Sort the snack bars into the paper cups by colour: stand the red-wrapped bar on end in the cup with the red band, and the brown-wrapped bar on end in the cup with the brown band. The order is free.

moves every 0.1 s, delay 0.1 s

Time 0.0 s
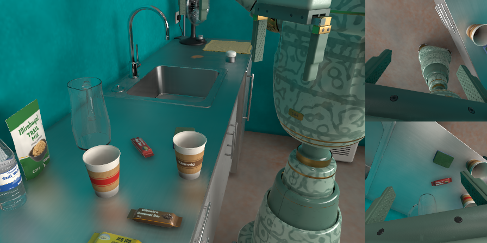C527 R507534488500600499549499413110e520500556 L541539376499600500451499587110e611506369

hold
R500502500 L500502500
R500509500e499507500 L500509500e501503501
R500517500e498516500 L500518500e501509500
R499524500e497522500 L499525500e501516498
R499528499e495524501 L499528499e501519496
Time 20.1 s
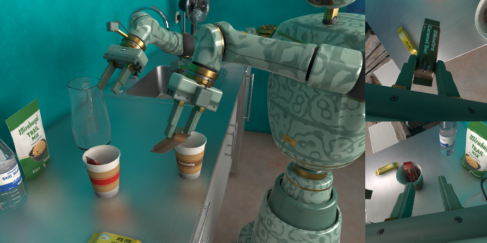C527 R449572435459559430414500551039e501568533 L496582393463589472583545532032e582544377

L506483521488511489500
L506484521489511488500
L506485522489511488500
L507487523489511489500
L508490524489511488500
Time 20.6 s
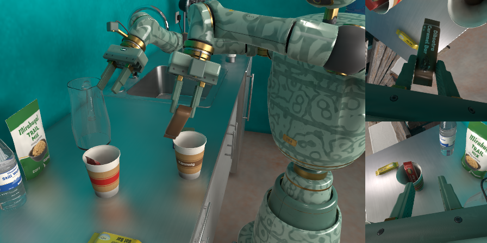C527 R449572435459559430414500551039e501568533 L499574406476587458596528503032e575534393

L507492525490511487500
L507497525490511487500
L507502524490510488500
L506506518492508490500
L504507512495506492500
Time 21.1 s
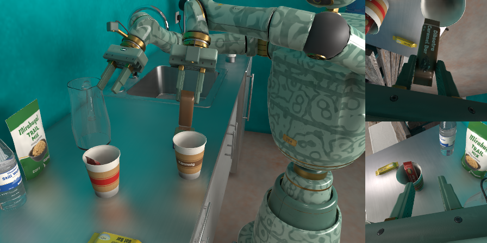C527 R449572435459559430414500551039e501568533 L502573418486583446598505482032e570532406

L502505505498503495500
hold
L501499500
hold
hold
hold
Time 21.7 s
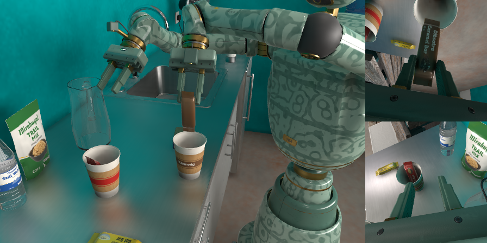C527 R449572435459559430414500551039e501568533 L503575419488583445598500479032e569532408

L501510501499500501500
L502522502498500501500
L502534502
L501541501499500500500
L501546501
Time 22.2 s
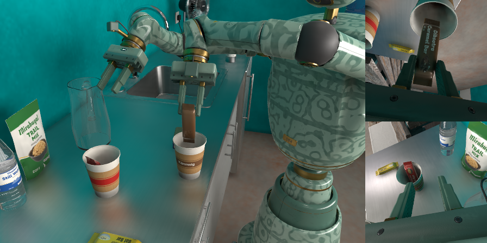C527 R449572435459559430414500551039e501568533 L503586419488581443598500479032e568536407

L501545501
L501536501
L501526501
L501516501
L501509500500501500510
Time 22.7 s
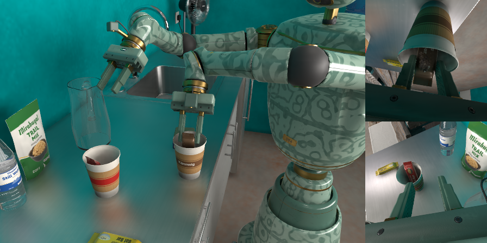C527 R449572435459559430414500551039e501568533 L503605420488581443598500479032e565549405

L501503500500500500507
L501501500500500500500
hold
hold
hold
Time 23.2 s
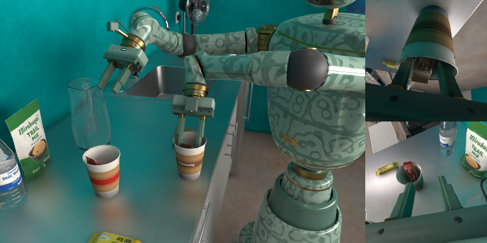C527 R449572435459559430414500551039e501568533 L503607420487581443598500479039e565550405

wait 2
L501487502
L501474504
L502460508
L503452511
L503448513
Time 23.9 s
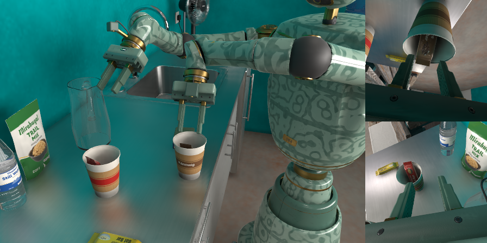C527 R449572435459559430414500551039e501568533 L504594422487581443598500478039e566544406

L503450514
L503459513
L503470510
L502484505
hold
